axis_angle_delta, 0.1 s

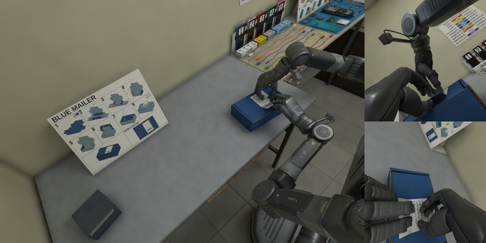R 437 -232 885, -10 -6 -99, 85 52 -12, 14, tips 15 32 125, 24 61 125, 6 60 125, -10 40 66, -21 39 60. L 386 -204 897, 82 -27 -50, -48 17 -86, 14, tips 14 -30 125, 23 -58 125, 6 -59 125, -10 -43 56, -22 -42 51. Base. Camera 232 480 1575, 49 -42 -76, -77 -63 -14

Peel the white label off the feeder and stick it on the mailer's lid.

right position: -0.1 -0.2 -1.0; rotation: -0.70 0.71 -0.04 1.4; gripper: 2.3; thumb: 0.0 0.0 0.0; index: 0.2 1.3 0.3; middle: 0.0 0.5 0.3; ring: 0.0 0.0 0.0; little: 0.1 0.0 0.0
left position: -1.1 0.2 0.3; rotation: -0.48 0.29 -0.83 0.3; gripper: 0.1; thumb: -0.1 -0.8 -0.2; index: 0.0 0.0 0.0; middle: 0.0 0.0 0.0; ring: 0.0 0.0 0.0; little: 0.1 0.0 0.1
base: 0.0 0.0 0.0
